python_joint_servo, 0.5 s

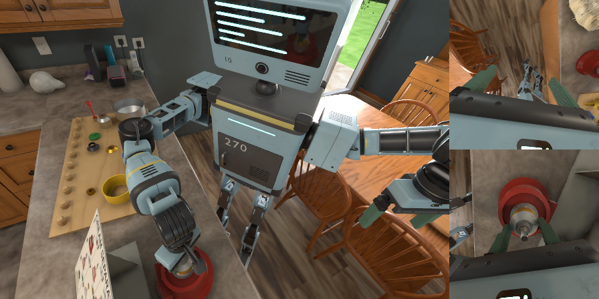R joints 103 9 -93 73 -85 89 -20, 502 -7 164, 1 1 -100, 100 -10 1, 57. L joints 16 116 23 115 128 -104 63, 271 403 388, 0 0 -100, 49 -87 0, 110. Torso joints 514. Base. Camera 652 164 797, -66 -30 -69, -47 88 6
right.servo_j([1.798, 0.148, -1.618, 1.269, -1.486, 1.555, -0.356])
right.gripper.move(0.057)
left.servo_j([0.286, 2.026, 0.393, 2.015, 2.226, -1.811, 1.093])
left.gripper.move(0.110)
torso.move(0.514)
base.move(0.000, 0.000, 0.000)

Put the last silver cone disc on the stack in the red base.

right.servo_j([1.786, 0.150, -1.624, 1.272, -1.495, 1.542, -0.354])
right.gripper.move(0.068)
